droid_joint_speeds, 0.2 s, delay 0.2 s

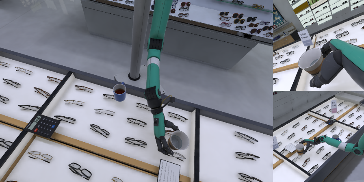R joints 34 12 81 37 -37 26, 728 -278 60, 70 44 -56, 53 -85 0, 100, tips 21 -2 153, 30 118 155, 6 118 155. Camera 714 -558 726, -43 32 -84, 48 87 9

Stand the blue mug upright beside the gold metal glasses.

[0.28, -0.20, 0.59, -0.08, -0.42, 0.13, 0.00, 0.000, 0.000, 0.000, 0.000, 0.008, 0.000, 0.000, 0.000, 0.000]
